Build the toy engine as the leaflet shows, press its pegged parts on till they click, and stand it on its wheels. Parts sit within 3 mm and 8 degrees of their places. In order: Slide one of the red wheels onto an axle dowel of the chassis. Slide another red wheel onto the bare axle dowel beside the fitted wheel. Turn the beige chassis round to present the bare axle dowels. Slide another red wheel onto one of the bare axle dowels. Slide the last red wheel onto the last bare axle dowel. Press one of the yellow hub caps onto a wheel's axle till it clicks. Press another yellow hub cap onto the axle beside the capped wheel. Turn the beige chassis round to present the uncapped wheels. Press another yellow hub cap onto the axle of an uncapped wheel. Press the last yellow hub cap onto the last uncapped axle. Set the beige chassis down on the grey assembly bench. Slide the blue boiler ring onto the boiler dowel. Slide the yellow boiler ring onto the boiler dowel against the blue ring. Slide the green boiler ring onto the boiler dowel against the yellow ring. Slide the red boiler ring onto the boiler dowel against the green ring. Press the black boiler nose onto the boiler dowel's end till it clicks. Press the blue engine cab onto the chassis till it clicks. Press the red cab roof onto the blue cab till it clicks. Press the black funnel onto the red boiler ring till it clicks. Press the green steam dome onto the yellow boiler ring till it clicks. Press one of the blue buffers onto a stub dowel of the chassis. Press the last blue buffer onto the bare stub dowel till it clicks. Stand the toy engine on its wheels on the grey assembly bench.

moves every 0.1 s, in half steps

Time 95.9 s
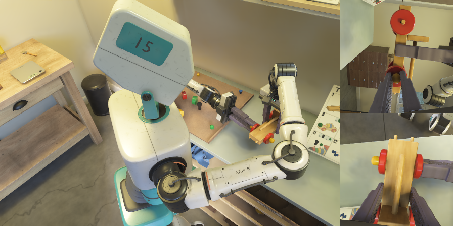C545 R576702415501600500444500583052e560650343 L560700415559500419521403515017e465687519

hold
L498500502
hold
hold
hold
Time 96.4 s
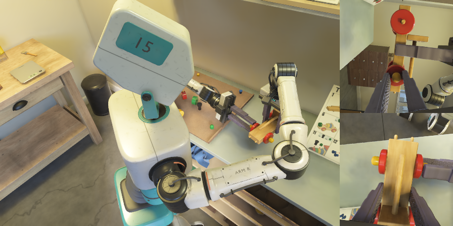C545 R577702415500600501444500583052e560651343 L560700416558500419521403515026e465686519

hold
hold
hold
hold
hold
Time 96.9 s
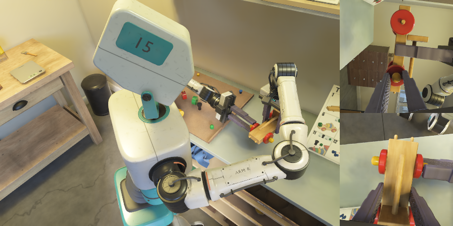C545 R577702415500600501444500583052e560651343 L560700416559500419521403515026e465686519

L498500502
L495500507
L491500513500500500503
L485504532504500502500
L477510553510502501500
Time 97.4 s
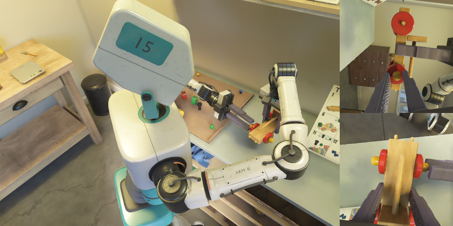C545 R577702415500600501444500583052e560651343 L558700420559502419521403514029e461683521

L471516575520508502500e460420522
L471524593528510503500e458410518
L471530607535510505500e451428511
L469534612537512506500
L469534614537512506500
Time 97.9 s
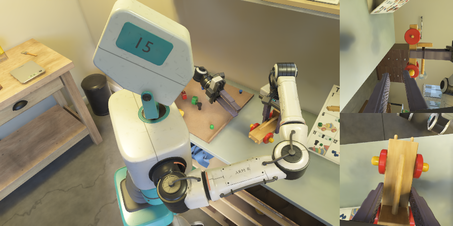C545 R577702415500600501444500583052e560651343 L549707446551525418524404486029e448665525

L469534614539512504500
L469534616539512504500
L470534618539512506500
L472534617539512506500
L472532617537512506500
